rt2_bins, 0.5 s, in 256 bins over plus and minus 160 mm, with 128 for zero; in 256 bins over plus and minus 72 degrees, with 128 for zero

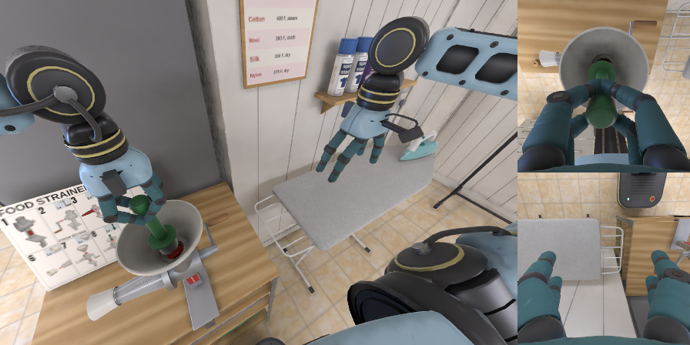R 312 -374 430, 0 0 -100, 0 100 0, 112, tips 19 -66 131, 19 66 131, -19 66 131, -19 -66 131. L 406 48 410, 0 0 -100, 1 -100 0, 0, tips 19 2 129, 19 -6 131, -19 -8 128, -19 0 128. Base. Camera 127 -41 690, 65 -35 -67, -48 -88 0

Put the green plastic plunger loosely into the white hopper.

0 128 128 128 128 128 128 0 128 128 128 128 128 128 128 128 128 128 128 128 128 126 111 127 128 127 255 128 128 128 128 128 128 128 128 128 128 128 128 128 128 128
